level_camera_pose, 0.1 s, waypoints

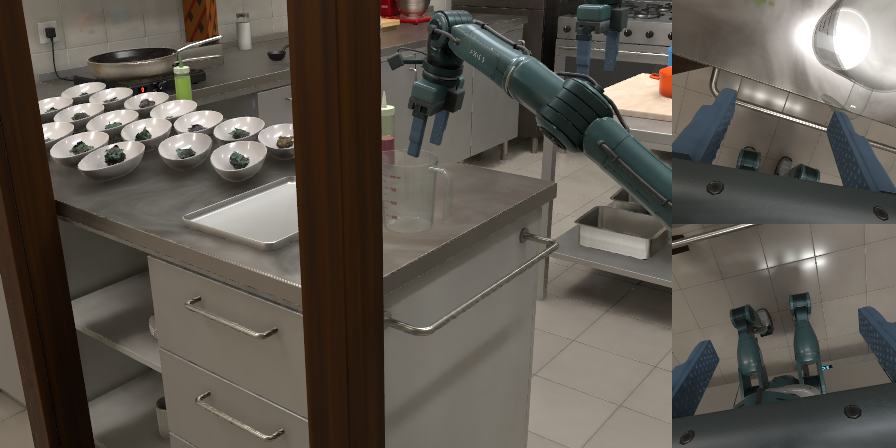R 483 281 1522, 0 100 0, 65 0 76, 110. L 148 381 1396, -18 97 15, 56 -2 82, 72. Camera 1489, -1 36 93, 100 3 0
R621570630500600500565500576110 L537595599482597515556498582072

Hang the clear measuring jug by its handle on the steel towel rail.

L531600614465590527549493587072
